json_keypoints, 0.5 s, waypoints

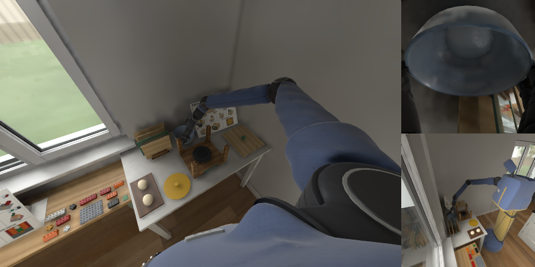R 896 -220 80, 23 45 -86, -88 47 0, 152, tips 0 -97 174, 15 95 175, -15 93 176. Base. Head -23 47. Camera 132 -39 914, 62 -27 -74, -40 -92 0
{"arm": {"points": [868.4, -273.2, 183.6, 972.6, -259.8, 79.8, 820.2, -179.4, 80.2], "thumb": [0.0, -96.8, 174.0], "index": [15.2, 95.2, 175.4], "middle": [-15.2, 93.1, 176.1]}, "base": [0.0, 0.0, 0.000], "head": [-0.406, 0.822]}

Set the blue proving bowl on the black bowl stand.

{"arm": {"points": [868.6, -272.7, 207.2, 971.6, -258.5, 103.7, 822.3, -179.8, 103.6], "thumb": [0.0, -57.0, 185.2], "index": [15.2, 64.8, 184.9], "middle": [-15.2, 65.8, 184.2]}, "base": [0.0, 0.1, 0.001], "head": [-0.403, 0.820]}
